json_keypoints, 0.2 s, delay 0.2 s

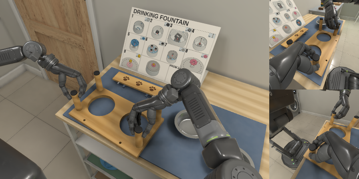R 382 -148 104, -57 -8 -82, -14 99 0, 20, tips 15 28 125, 21 64 126, 4 64 126, -13 59 122, -28 62 109. L 403 153 103, -40 -41 -82, -71 70 0, 25, tips 15 -26 124, 21 -66 125, 4 -66 125, -13 -65 122, -28 -68 109. Base. Camera 64 -334 681, 59 37 -71, 51 -86 -2
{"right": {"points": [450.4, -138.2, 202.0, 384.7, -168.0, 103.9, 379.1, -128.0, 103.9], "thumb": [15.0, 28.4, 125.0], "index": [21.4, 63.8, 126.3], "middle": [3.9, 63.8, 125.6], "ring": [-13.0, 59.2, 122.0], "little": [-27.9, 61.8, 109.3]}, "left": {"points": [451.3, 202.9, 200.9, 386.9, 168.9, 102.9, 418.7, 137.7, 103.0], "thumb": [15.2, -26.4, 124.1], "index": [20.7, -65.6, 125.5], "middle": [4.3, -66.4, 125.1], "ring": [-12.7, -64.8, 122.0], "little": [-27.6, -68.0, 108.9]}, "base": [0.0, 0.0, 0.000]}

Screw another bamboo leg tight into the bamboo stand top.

{"right": {"points": [450.3, -139.1, 201.7, 383.3, -159.8, 103.7, 380.2, -137.6, 103.7], "thumb": [19.1, 61.3, 110.4], "index": [20.3, 42.1, 117.8], "middle": [4.5, 52.9, 121.0], "ring": [-12.9, 56.5, 121.9], "little": [-27.8, 58.0, 109.2]}, "left": {"points": [451.2, 202.7, 200.8, 394.4, 161.3, 102.9, 411.0, 145.0, 102.9], "thumb": [18.3, -59.0, 111.9], "index": [19.8, -46.8, 119.3], "middle": [4.3, -57.4, 121.8], "ring": [-12.6, -59.8, 122.0], "little": [-27.6, -61.9, 109.1]}}
